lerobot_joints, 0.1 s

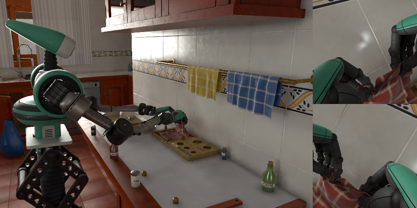R joints 50 15 -50 62 4 -15 46, 720 -15 109, 58 33 -75, 73 21 66, 0, tips 14 44 124, 22 54 127, 4 50 125, -13 47 122, -28 49 109. L joints 48 15 -37 52 108 -16 -61, 729 70 101, 53 -49 -69, -68 24 -69, 0, tips 17 -53 119, 25 -59 127, 3 -52 125, -13 -49 122, -28 -51 109. Torso joints 334. Base. Camera -86 -1313 591, 43 87 -23, 90 -45 -1
{"right_j1.pos": 50.5, "right_j2.pos": 14.5, "right_j3.pos": -50.2, "right_j4.pos": 61.8, "right_j5.pos": 4.1, "right_j6.pos": -14.8, "right_j7.pos": 46.3, "right_grip.pos": 0, "right_thumb_x.pos": 14.3, "right_thumb_y.pos": 43.8, "right_thumb_z.pos": 123.9, "right_index_x.pos": 22.0, "right_index_y.pos": 53.6, "right_index_z.pos": 126.6, "right_middle_x.pos": 4.0, "right_middle_y.pos": 50.3, "right_middle_z.pos": 124.9, "right_ring_x.pos": -12.8, "right_ring_y.pos": 46.8, "right_ring_z.pos": 121.7, "right_little_x.pos": -27.9, "right_little_y.pos": 49.4, "right_little_z.pos": 109.2, "left_j1.pos": 48.4, "left_j2.pos": 15.4, "left_j3.pos": -37.2, "left_j4.pos": 51.6, "left_j5.pos": 107.6, "left_j6.pos": -16.0, "left_j7.pos": -61.4, "left_grip.pos": 0, "left_thumb_x.pos": 16.6, "left_thumb_y.pos": -52.7, "left_thumb_z.pos": 119.4, "left_index_x.pos": 24.5, "left_index_y.pos": -59.3, "left_index_z.pos": 126.8, "left_middle_x.pos": 3.2, "left_middle_y.pos": -52.1, "left_middle_z.pos": 124.7, "left_ring_x.pos": -12.6, "left_ring_y.pos": -49.1, "left_ring_z.pos": 121.7, "left_little_x.pos": -28.0, "left_little_y.pos": -51.2, "left_little_z.pos": 109.3, "t1.pos": 333.7, "forward.pos": 0.0, "left.pos": 0.0, "turn_left.pos": 0.0}

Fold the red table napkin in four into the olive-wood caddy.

{"right_j1.pos": 49.6, "right_j2.pos": 19.7, "right_j3.pos": -54.4, "right_j4.pos": 67.1, "right_j5.pos": 9.2, "right_j6.pos": -13.5, "right_j7.pos": 45.9, "right_grip.pos": 0, "right_thumb_x.pos": 20.2, "right_thumb_y.pos": 80.5, "right_thumb_z.pos": 102.2, "right_index_x.pos": 18.3, "right_index_y.pos": 29.4, "right_index_z.pos": 115.2, "right_middle_x.pos": 5.0, "right_middle_y.pos": 39.9, "right_middle_z.pos": 119.3, "right_ring_x.pos": -12.7, "right_ring_y.pos": 47.6, "right_ring_z.pos": 121.7, "right_little_x.pos": -27.8, "right_little_y.pos": 49.6, "right_little_z.pos": 109.1, "left_j1.pos": 45.0, "left_j2.pos": 18.2, "left_j3.pos": -37.6, "left_j4.pos": 57.4, "left_j5.pos": 106.4, "left_j6.pos": -15.8, "left_j7.pos": -61.7, "left_grip.pos": 0, "left_thumb_x.pos": 20.5, "left_thumb_y.pos": -75.0, "left_thumb_z.pos": 105.6, "left_index_x.pos": 19.3, "left_index_y.pos": -33.6, "left_index_z.pos": 115.8, "left_middle_x.pos": 4.4, "left_middle_y.pos": -44.3, "left_middle_z.pos": 120.3, "left_ring_x.pos": -12.6, "left_ring_y.pos": -49.5, "left_ring_z.pos": 121.6, "left_little_x.pos": -27.9, "left_little_y.pos": -51.2, "left_little_z.pos": 109.3, "t1.pos": 333.8, "forward.pos": 0.0, "left.pos": -0.1, "turn_left.pos": 0.0}
